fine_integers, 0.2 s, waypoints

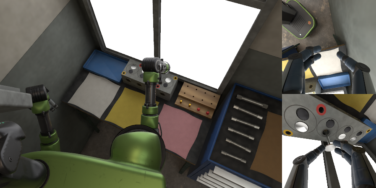R 637 -320 182, 45 16 -88, 0 98 18, 21, tips 0 -18 145, 12 18 146, -12 21 146. L 468 269 214, 0 0 -100, 76 64 0, 40, tips 0 29 146, 12 -28 147, -12 -28 147. Base. Camera -28 -263 1247, 44 4 -90, -6 -100 -7
63704,-32012,18177,579,26686,2381,2086,0,-1827,14521,1151,1812,14575,-1151,2127,14617,46839,26858,21393,13237,28488,0,4001,0,2911,14560,1152,-2800,14660,-1152,-2800,14660,0,0,0

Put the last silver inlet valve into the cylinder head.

63660,-32020,17043,566,26670,2268,554,0,-1316,14393,1151,1497,14464,-1151,1357,14347,46807,26817,21347,13254,28475,51,3985,0,2894,14591,1152,-2778,14691,-1151,-2777,14692,5,28,8
